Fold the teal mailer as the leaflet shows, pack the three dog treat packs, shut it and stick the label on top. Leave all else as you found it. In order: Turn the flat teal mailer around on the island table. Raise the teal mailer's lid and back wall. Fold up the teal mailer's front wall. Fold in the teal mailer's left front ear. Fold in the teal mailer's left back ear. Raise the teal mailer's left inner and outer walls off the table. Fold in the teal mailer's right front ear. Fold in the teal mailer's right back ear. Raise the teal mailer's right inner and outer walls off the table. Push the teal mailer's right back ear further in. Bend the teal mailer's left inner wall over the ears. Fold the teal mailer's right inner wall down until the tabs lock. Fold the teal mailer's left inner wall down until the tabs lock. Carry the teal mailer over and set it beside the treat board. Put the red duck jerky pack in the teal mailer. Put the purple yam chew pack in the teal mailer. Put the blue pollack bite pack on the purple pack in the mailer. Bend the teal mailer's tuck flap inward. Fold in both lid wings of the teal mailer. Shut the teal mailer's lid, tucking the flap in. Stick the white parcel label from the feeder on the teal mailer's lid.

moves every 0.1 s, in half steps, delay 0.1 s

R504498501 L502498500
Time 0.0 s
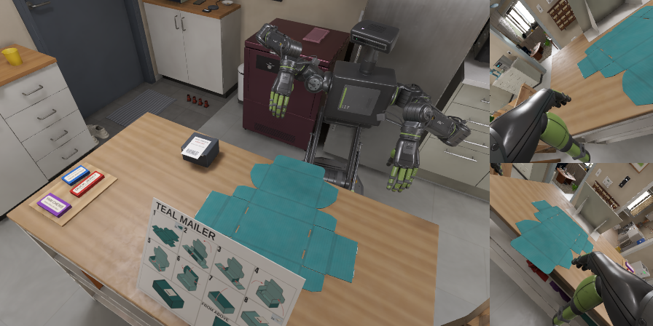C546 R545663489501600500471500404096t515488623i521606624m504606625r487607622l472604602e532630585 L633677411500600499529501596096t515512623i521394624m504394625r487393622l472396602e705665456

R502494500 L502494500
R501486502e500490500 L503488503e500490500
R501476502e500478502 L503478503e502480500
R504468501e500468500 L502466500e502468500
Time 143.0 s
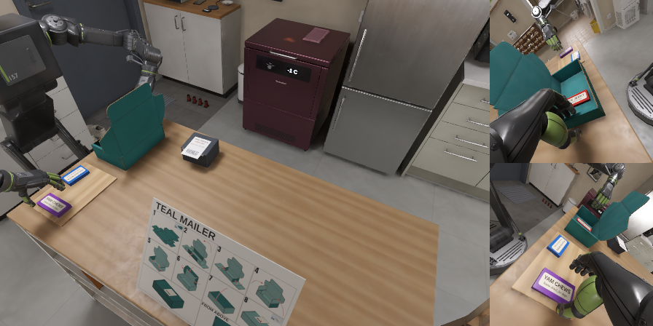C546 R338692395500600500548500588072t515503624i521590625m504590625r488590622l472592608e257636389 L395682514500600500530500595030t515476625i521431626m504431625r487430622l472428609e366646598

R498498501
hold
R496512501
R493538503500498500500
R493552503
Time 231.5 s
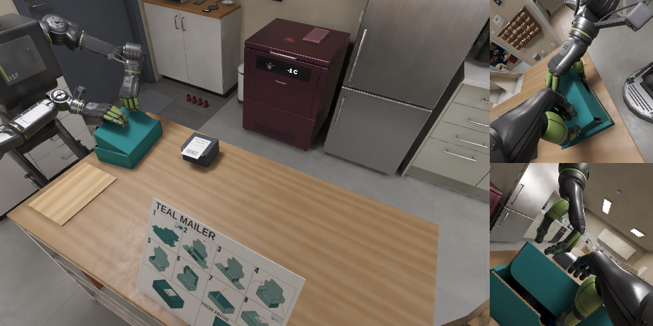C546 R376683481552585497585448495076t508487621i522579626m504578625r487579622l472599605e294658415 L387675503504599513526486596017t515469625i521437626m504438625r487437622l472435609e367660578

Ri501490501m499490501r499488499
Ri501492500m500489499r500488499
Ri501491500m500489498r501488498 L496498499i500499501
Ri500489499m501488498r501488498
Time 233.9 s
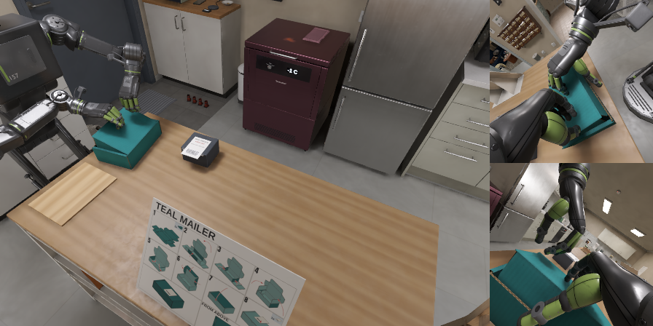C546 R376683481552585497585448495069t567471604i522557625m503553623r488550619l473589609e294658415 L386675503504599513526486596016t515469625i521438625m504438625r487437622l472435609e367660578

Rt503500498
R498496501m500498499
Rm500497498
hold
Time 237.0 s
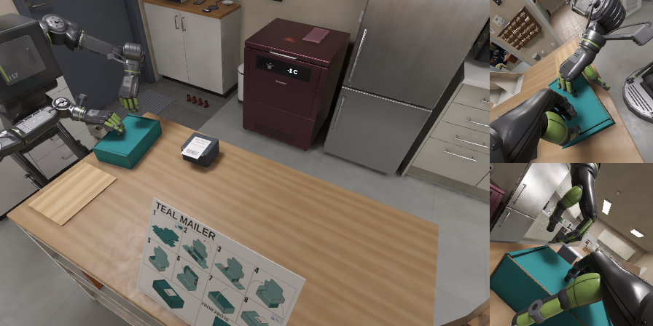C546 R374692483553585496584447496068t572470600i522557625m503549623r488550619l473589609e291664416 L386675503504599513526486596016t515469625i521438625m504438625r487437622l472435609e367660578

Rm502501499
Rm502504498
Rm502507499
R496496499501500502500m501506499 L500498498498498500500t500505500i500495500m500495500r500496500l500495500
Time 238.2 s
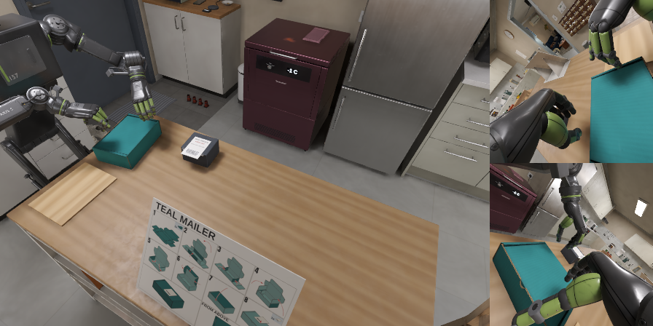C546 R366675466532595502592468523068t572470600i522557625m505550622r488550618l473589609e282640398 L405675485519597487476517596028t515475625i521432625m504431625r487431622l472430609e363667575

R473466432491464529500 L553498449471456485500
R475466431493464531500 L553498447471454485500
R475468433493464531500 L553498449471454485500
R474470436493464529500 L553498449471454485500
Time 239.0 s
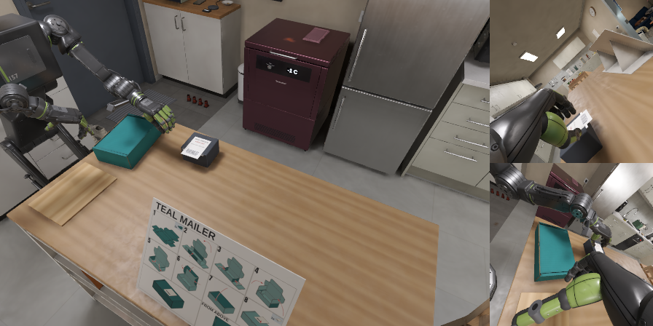C546 R356665442499600500580501561068t572470600i522557625m505550622r488550618l473589609e271617391 L430675462553581474433559546029t515475625i521432625m504431625r487431622l472430609e352679549

L528498467482474488500e492486445
L509498488493490494500
hold
hold
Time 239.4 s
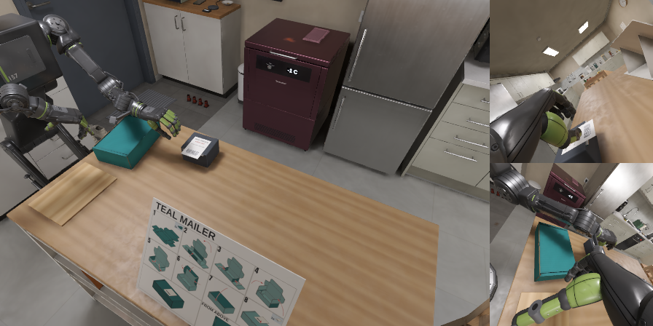C546 R356665442499600500580501561068t572470600i522557625m505550622r488550618l473589609e271617391 L436674455561575474431567529029t515475625i521432625m504431625r487431622l472430609e350676538

hold
hold
R499500504
hold
hold
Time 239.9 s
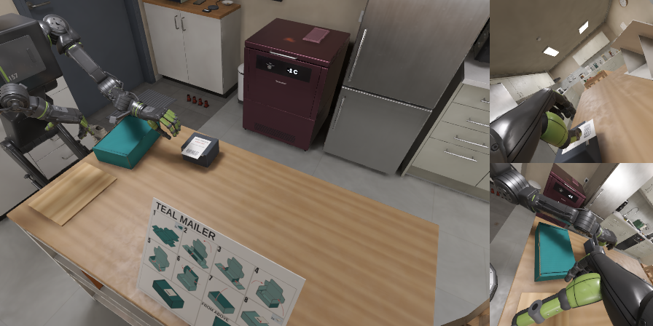C546 R356665442499600500580501560068t572470600i522557625m505550622r488550618l473589609e271617391 L436674456561575474431567529029t515475625i521432625m504431625r487431622l472430609e350676538

R499498504
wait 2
L503530503497500495500e502502509
L508562502496500491500e497510514
L514578503496500489500e487514503
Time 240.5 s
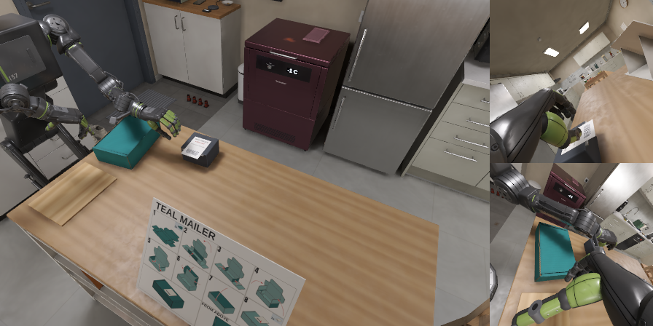C546 R356665443499600500580501560068t572470600i522557625m505550622r488550618l473589609e271617391 L436675455562574474432567528029t515475625i521432625m504431625r487431622l472430609e350677539

L516570502496500491500e484510488
L522546495497500493500e495494478
L529522488
L536506488
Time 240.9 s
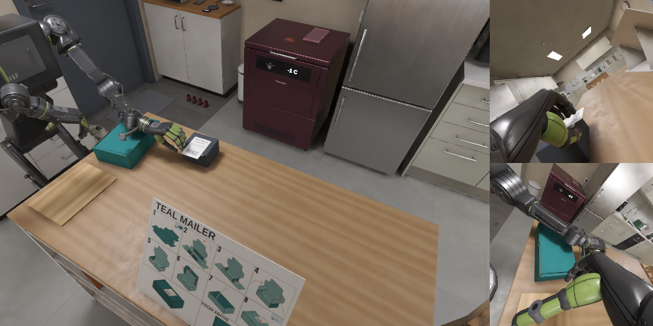C546 R356665443499600499580501560068t572470600i522557625m505550622r488550618l473589609e271618391 L441691455567569472437573527029t515475625i521432625m504431625r487431622l472430609e348678538

L536502488
L522498495498500500500
hold
L499496506
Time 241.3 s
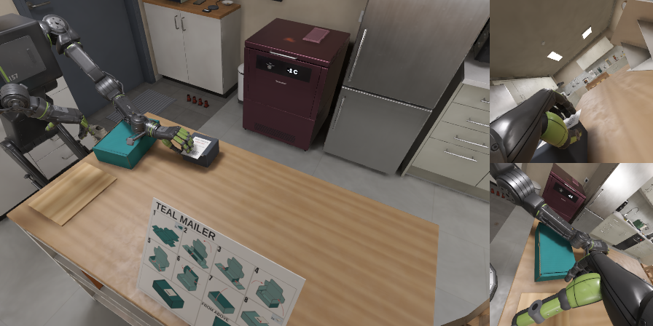C546 R356665443499600500580501560068t572470600i522557625m505550622r488550618l473589609e271618391 L448693451568568472437573527029t515475625i521432625m504431625r487431622l472430609e351672531

hold
hold
hold
hold
hold
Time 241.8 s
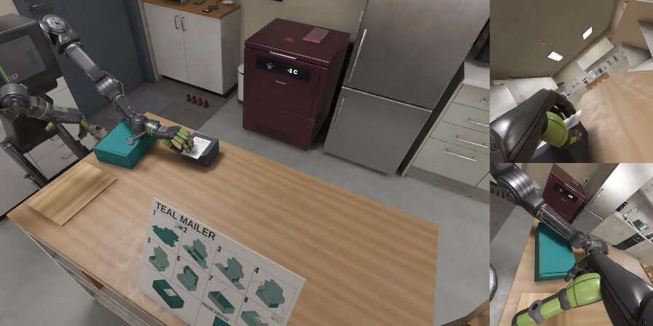C546 R356665443499600500580501560068t572470600i522557625m505550622r488550618l473589609e271618391 L448693452568568472437573526029t515475625i521432625m504431625r487431622l472430609e351672532

hold
Lt500494500i500504500m500505500r500505500l500505500
hold
Lt500494500i500504500m500505500r500505500l500505500
Lt500495500i500505500m500505500r500505500l500506500
Lt500495500m500505500r500505500l500506500
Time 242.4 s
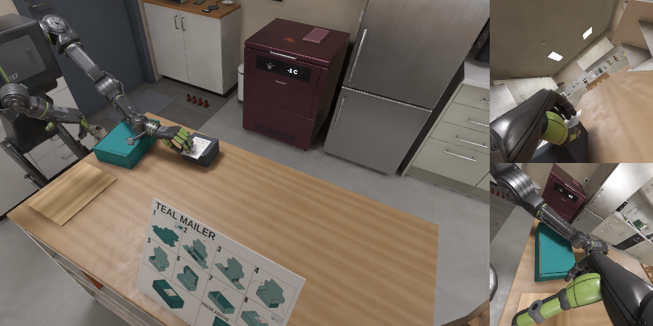C546 R356665443499600500580501560068t572470600i522557625m505550622r488550618l473589609e271618391 L448693452568568472437573526019t515469625i521435625m504436625r487436622l472434610e351672532

Lt500495500i500505500m500505500r500505500l500506500
Lt500495500i500505500m500505500r500505500l500506500
Lt500495500i500505500m500505500r500505500l500506500
Lt500495500i500505500m500505500r500505500l500506500
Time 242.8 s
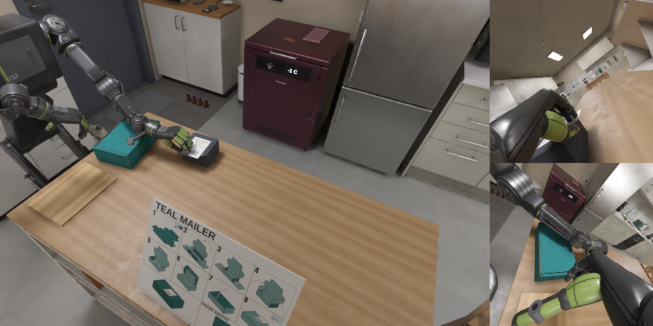C546 R356665443499600500580501560068t572470600i522557625m505550622r488550618l473589609e271618391 L448693452568568472437573526007t515464625i521441625m504442625r487442622l472442610e351672532

Lt500495500i500505500m500501500r500505500
Li500505500r500504500
L499498506t500495498i500502499m500502499r500505500l500502500
Lt501488495i500505497m500504498r501503499
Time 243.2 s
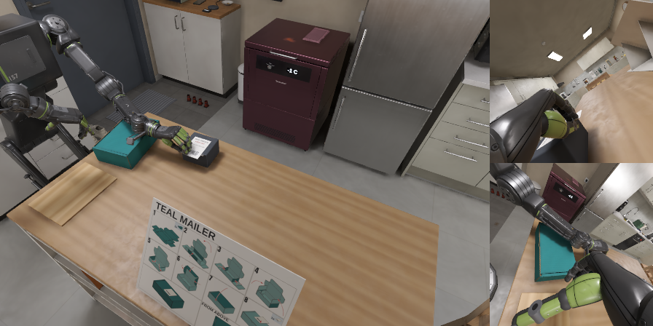C546 R356665443499600500580501560068t572470600i522557625m505550622r488550618l473589609e271618391 L448692452568568472437573526000t515460625i521445626m504444626r487447622l472447610e351672532

Lt501482493i499508496m500506498r501504498
Lt501483493i499509496r501505498
Lm500505498r501504498
Li499510496m500506497r501505498
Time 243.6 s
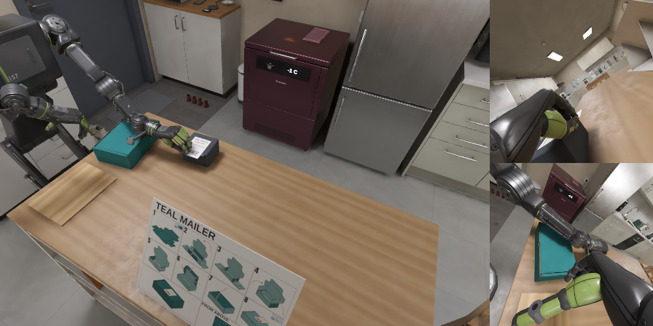C546 R356665443499600500580501560068t572470600i522557625m505550622r488550618l473589609e271618391 L448692452568568472437573526000t516457624i521445625m504445626r487447622l472449610e351672532

L497500503t501486494
hold
hold
hold
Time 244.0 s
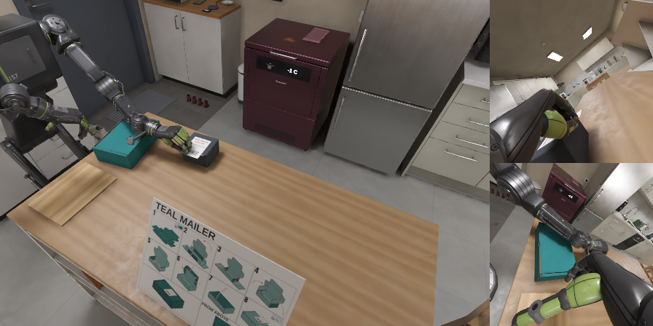C546 R356665443499600500580501560068t572470600i522557625m505550622r488550618l473589609e271618391 L448692452568568472438573526000t515457624i521446625m504446625r487448622l472449610e351672532

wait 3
L497494503
L497482503
L497468503
L495456503
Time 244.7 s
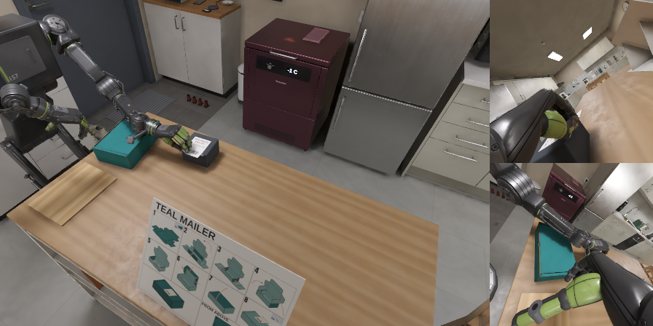C546 R356665443499600500580501560068t572470600i522557625m505550622r488550618l473589609e271618391 L448690452568568472437573526000t515457624i520446625m504447625r487449622l472449610e351672532

L495450503499500498500
L495448503497500495500t501486495m501503499
L497450503494500488500
L499448504492500480500
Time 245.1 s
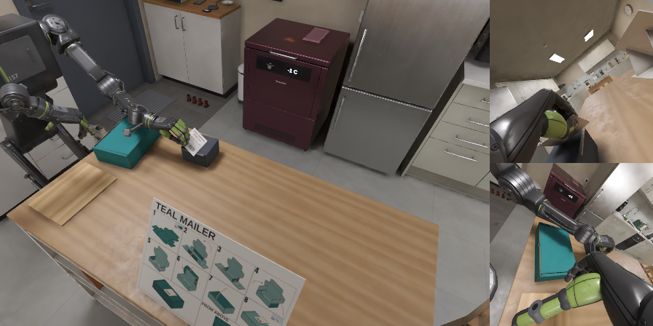C546 R356665443499600499580501560068t572470600i522557625m505550622r488550618l473589609e271618391 L447681452569567471438575526000t515457624i520445625m504447625r488450621l472449610e352672534

L497448503490500473500
L497446503488500473500
L495458503490500479500
L497478503494500488500
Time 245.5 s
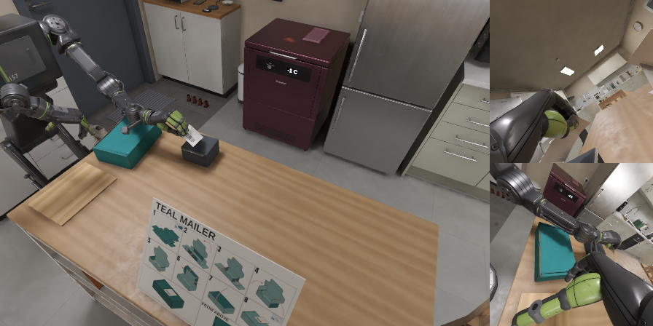C546 R356665443499600500580501560068t572470600i522557625m505550622r488550618l473589609e271618391 L448669452580550467454587519000t515457624i520445625m505447625r488450621l472449610e351673534

hold
L499498504
hold
R514496503497492503500t469512520i499508500m499514504r499515503l500488500 L479500512500510500500
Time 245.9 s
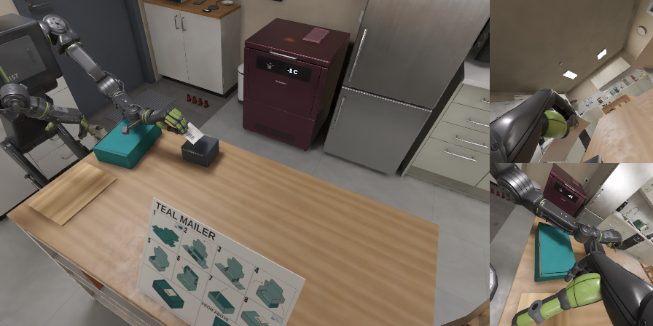C546 R356665443499600500580501560068t572470600i522557625m505550622r488550618l473589609e271618391 L448668452582547466457588518000t515457624i520445625m505447625r488450621l472449610e351673534

R538492505495478511500t443529525 L447500527500530500500e496536577
R555490509492468517500t449528520l500490500 L425500538500544500500e504536616
R563488513492464519500l500490500 L418500543500550500500
R547490511493470513500t492515501m500501500l500489500 L415502540500552502500
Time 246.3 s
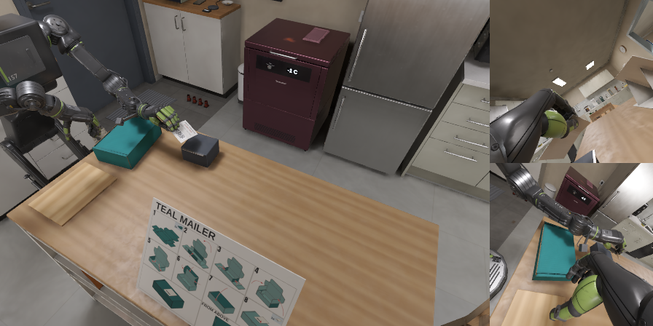C546 R365664443490599494567511573053t519496624i521564625m504564626r487565621l472577609e283617396 L436668457572547448462588528000t515457624i520445625m505447625r488450621l472449610e351679549

R519494505497486505500t498513500l500495500 L414500535500550502500
Rt500512500l500496500 L414500533500550500500
Rt500513500 L415498532500550500500
Rt500515500 L417500532500550500500
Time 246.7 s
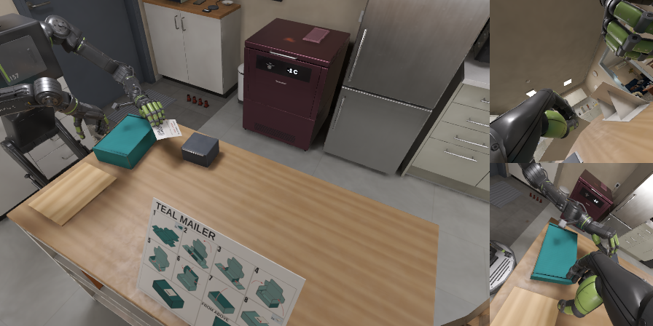C546 R369663444486599491559515579038t515511625i521565625m504564626r487565622l472568610e293616402 L417669464548547426475588540000t515457624i520445625m505447625r488450621l472449610e353678574

Rt500515500 L420500535500550502500
Rt500506499i500498499m500499499 L422502535500550502500t500487494e492488543
Rt501516496i500491497m500496498 L421500533498550500500e492492533
Rt500505499i500498500m500499500 L419500531500550500500e498490526
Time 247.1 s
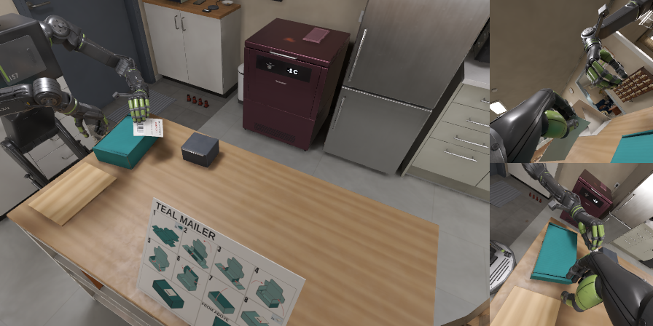C546 R369663444486599491559515579024t515525624i521564625m504564625r487565622l472567610e292616402 L401669470522547415488588546000t515457624i520445625m505447625r488450621l472449610e352675587

Rt501514497i500495499m500497499 L419500531500550500500e503486521
Rt502519494i499492498m500496499 L419500531500550500500e505486513
Rt499496502i500504501m500502501 L421500531500550502500
L439500523500540502500
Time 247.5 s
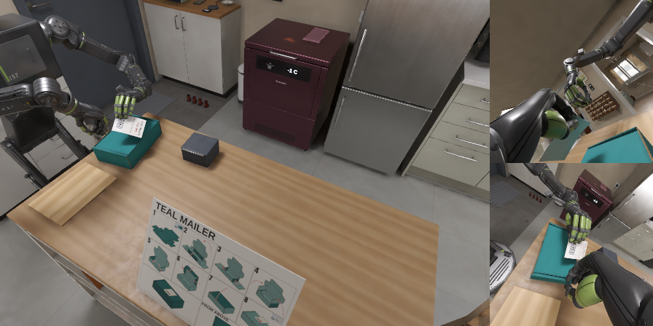C546 R369663444487599491559515579000t516543620i520555623m504559624r487565622l472567610e293616402 L380670477486547413508588546000t515457624i520445625m505447625r488451621l472449610e352672593

L471498512
Rm500502500 L491498502
Ri500501500 L498498500500502500500
L498498500
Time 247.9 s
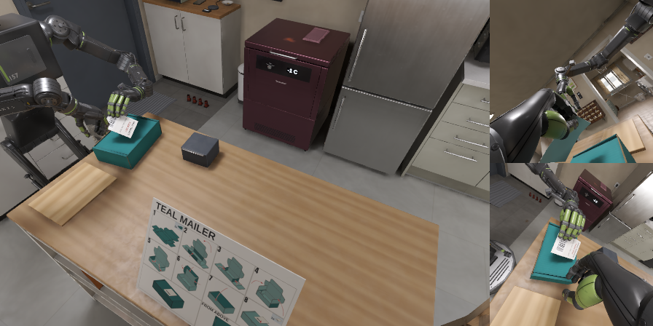C546 R369663444486599491559515579019t514530625i521564625m504564625r487565622l472567610e293616402 L374670480474547415513588545000t515457624i520445625m505447625r488451621l472449610e353671593

hold
hold
hold
R496498499 L497498497
hold
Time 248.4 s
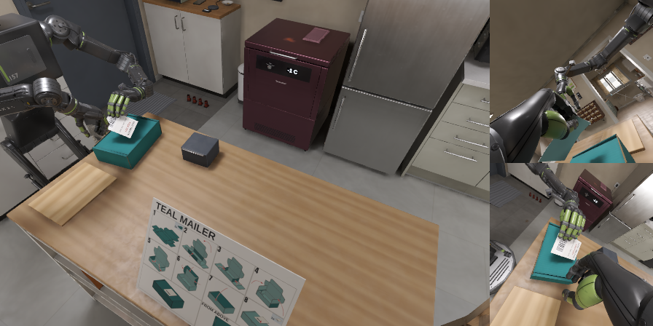C546 R369663444487599491559515579020t514529625i521564625m504564625r487565622l472567610e293616402 L374670480474547416513588545000t515457624i520445625m505447625r488451621l472449610e353671593

R496498499
L498498500
hold
R501500506 L498502500
R518520529 L500520500
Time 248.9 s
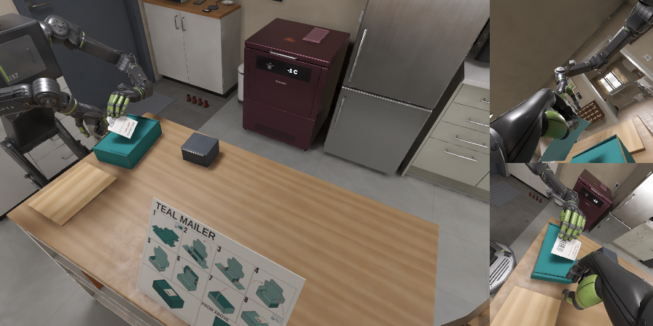C546 R369663443487599491559515579020t514529625i521564625m504564625r487565622l472567610e292616402 L374670479474547416513588545000t515457624i520445625m505447625r488451621l472449610e353671593

R537544554e545518535 L501542502498500500500
R546554566e559518548 L501548504
R546552566 L499544506498500501500
R534548557500502500500 L494538507t499487495r500501499
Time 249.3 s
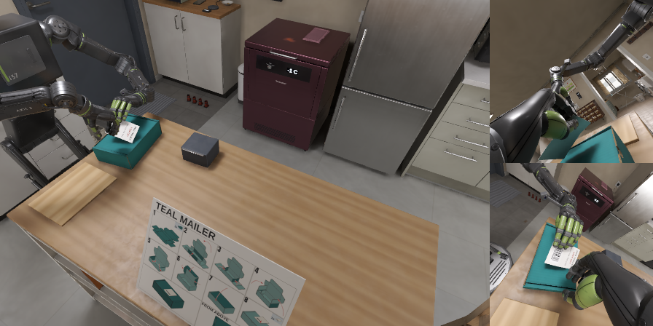C546 R376671453486599491559515579020t514529625i521564625m504564625r487565622l472567610e301619408 L374678479474546415514589544000t515457624i520445625m505447625r488451621l472449610e351674591

R523542542 L492532506
R513540532 L490528506
R509538525 L491526504
R503534513 L493514503
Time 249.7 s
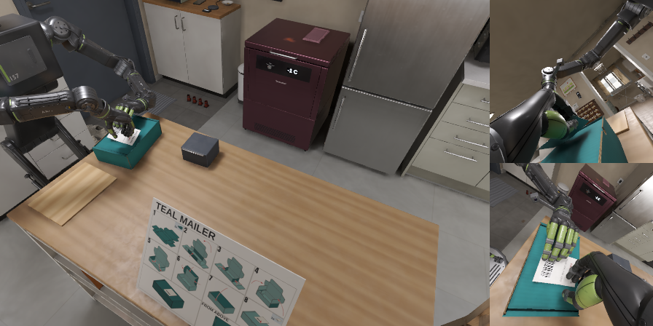C546 R383682463486599491560516579020t514529625i521564625m504564625r487565622l472567610e308625416 L374686481474545415513589543000t515457624i520445625m505447625r487450621l472449610e348678591

R499528506
R496526499
R497524497
R496514499
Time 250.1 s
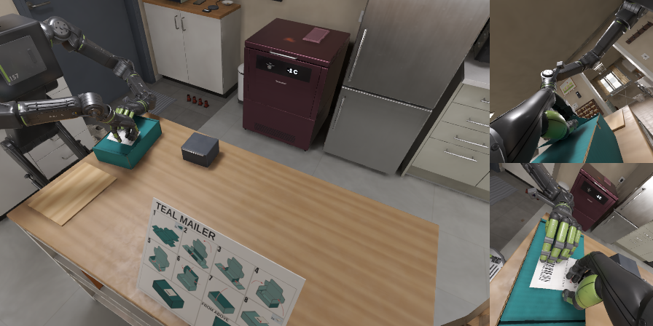C546 R384688465486599491560516579020t514529625i521564625m504564625r487565622l472567610e309629418 L373688481474545415513589543000t515457624i520445625m505447625r487450621l472449610e347678591

R496506499
Ri500502501
Ri500503501m500502501
Lt500491497i500508497m500502499r500501500
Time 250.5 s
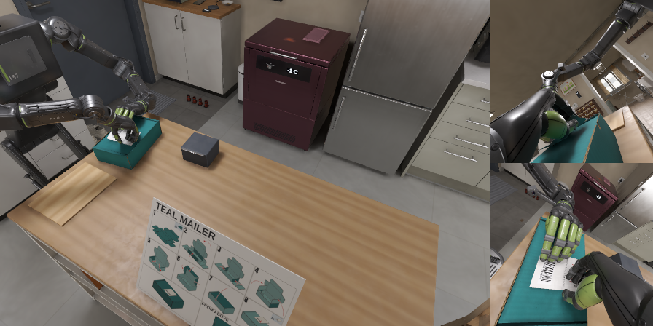C546 R384690465487599492560515579018t514529625i521562625m504563624r487565622l472567610e309630418 L373688481474545415513589543000t515457624i520445625m505447625r487450621l472449610e347678590

Ri500504502 L498496500t500497499i500503499m500501500r500501500
Rm500503502 L498494500t500501500i500499500m500499500r500499500l500499500
Ri500505501 L498492500t500503500i500497500m500496500r500496500l500496500
L498492500t500505500i500495500m500494500r500494500l500494500
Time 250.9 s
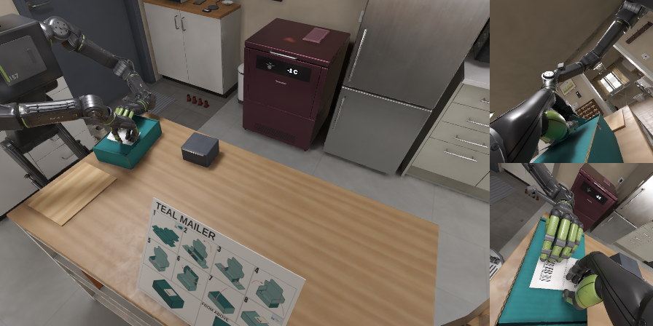C546 R384690465487599492560515579018t514529625i521562625m504563625r487565622l472567610e309630418 L373687481474545415513589543000t515459624i521444625m505447625r487450621l472448610e348678590

Ri501506501 L498494500t500513500i500488500m500489500r500486500l500487500
Rm500503502 L498494500t501514499i500492500l500490500
Ri501505501m500504502 L498494500t501513499r500491501
L498492500t501508499m499497500r500496501l500495500
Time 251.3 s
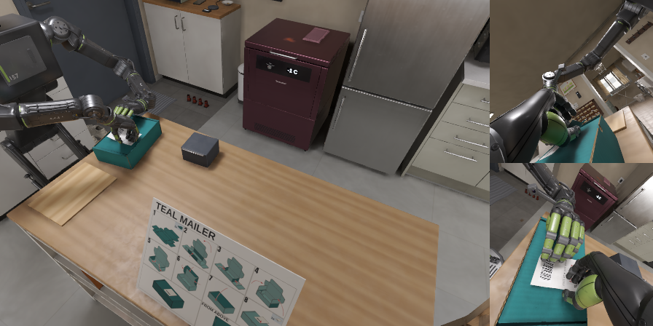C546 R384690465487599492560515579019t514529625i521564625m504563625r487565622l472567610e309630418 L373686481474545415513589543022t515472624i521435625m505436625r487437621l473436610e348678591

L498492500
Ri500504501m500504502 Lt500502500
L498496501t500499501
Rm500505502
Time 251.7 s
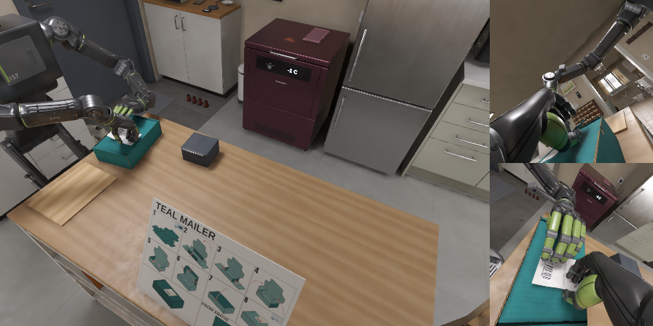C546 R384690465487599492560515579020t514529625i521565626m504563625r487565622l472567610e309630418 L373685481474545415513589543028t515478623i521435625m504434625r487434622l473432610e348677591

Lt501496501
Ri500503501 Lt500495500
Lt500496500
Ri500502500 L495498503
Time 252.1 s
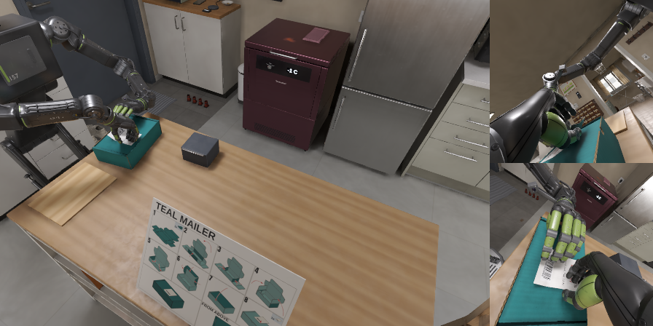C546 R384690465487599492560515579020t514529625i521565626m504564625r487565622l472567610e309630418 L373685481474545415513589543024t515474624i521435625m504434625r487434622l473432610e348677591

Rm499505502 L491496510
Ri499502500 L488496516
L486496517
Ri500501501m500506503 L482496523
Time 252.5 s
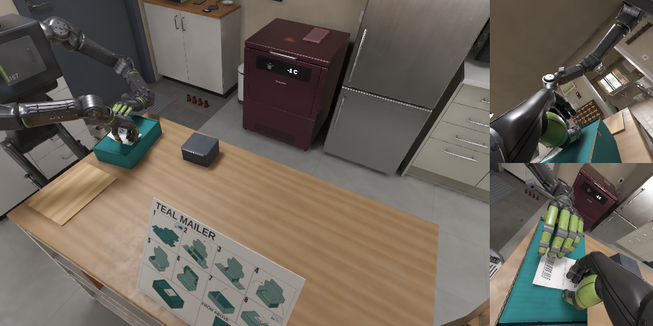C546 R384690465487599492560515579020t514529625i521565625m504563625r487565622l472567610e309630418 L371685484474545415513589543023t515472624i521435625m504434625r487434622l473432610e347677593

L476494533
L477492548
Ri500501500 L487492565
L505496565
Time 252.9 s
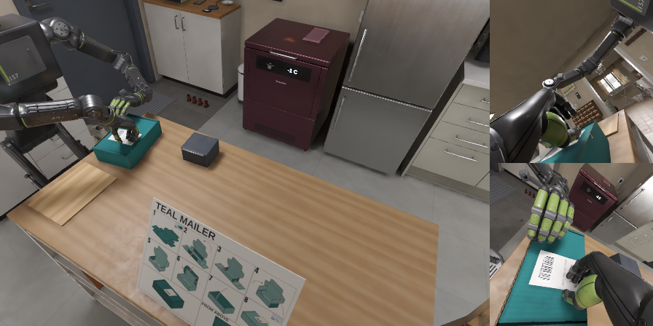C546 R384690465487599492560515579020t514529625i521565626m504564625r487565622l472567610e309630418 L367684493474545415513589544023t515472624i521435625m504434625r487434622l473432610e344675602

Rm500507503 L526498547
Ri500500499 L533504524
Ri500499500 L526514504
R495508497 L513522495
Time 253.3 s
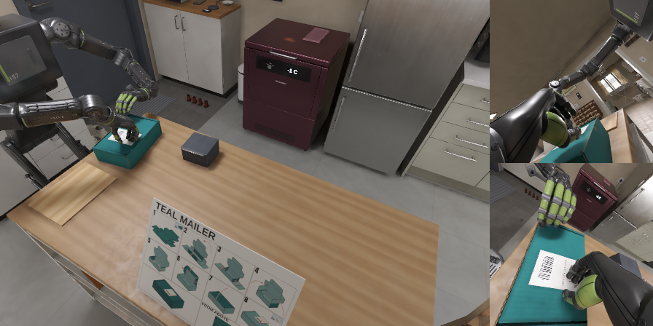C546 R384690465487599491560515579020t514529625i521565625m504563625r487565622l472567610e309630418 L373684502474545415513589543023t515472624i521435625m504434625r487434622l473432610e343671607

Rm499508503 L505526497
L498522500
hold
Rm500508503 L497510497
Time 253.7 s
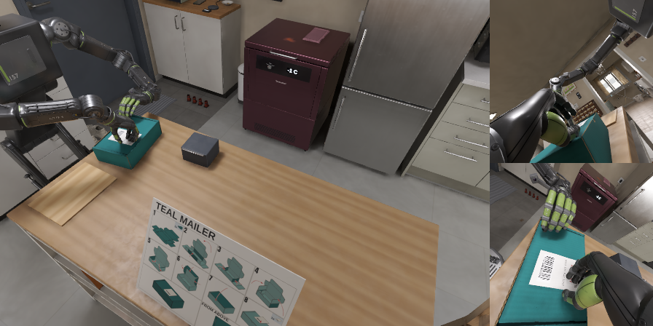C546 R384690465487599491560515579020t514529625i521564626m504564625r487565622l472567610e309630418 L374688502474545415513589543018t515467623i521435625m504434625r487434622l473432610e343673604

Lt500506501
Rm500508503 Lt500508501
R489508502m500509503 Lt500509502
R471506512e491494488 L497510497t500510502
R457506519e484488480 Lt500510502
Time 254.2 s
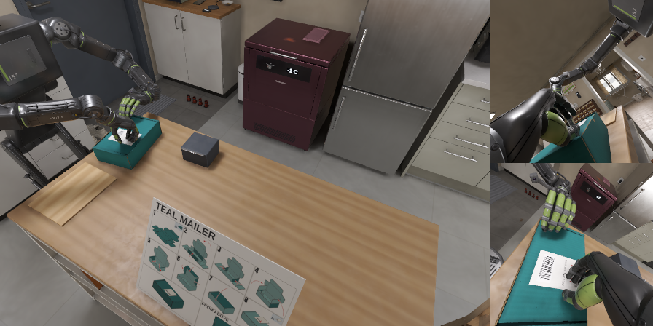C546 R383690465487599491560515578020t514529625i521564626m504564625r487565622l472567610e309630418 L374688502474546415514589544018t515467623i521435625m504434625r487434622l473432610e344673604

R452506522 Lt500510501
R450506521 Lt499510501
R448506523m500505502 Lt499511501
R449506517m500504502 Lt499512501
